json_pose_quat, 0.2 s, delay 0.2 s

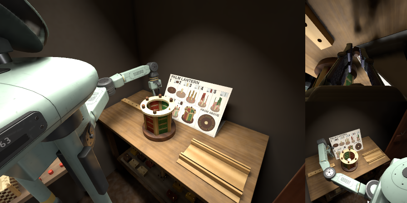R 824 -196 90, -20 -15 -97, 60 -80 0, 17. Base. Camera -72 -377 631, 83 21 -52, 20 -98 -7
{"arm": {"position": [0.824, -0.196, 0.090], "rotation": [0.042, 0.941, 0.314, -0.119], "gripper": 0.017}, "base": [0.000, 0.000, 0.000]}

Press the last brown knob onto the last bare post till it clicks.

{"arm": {"position": [0.767, -0.209, 0.172], "rotation": [0.034, 0.952, 0.277, -0.123], "gripper": 0.000}}
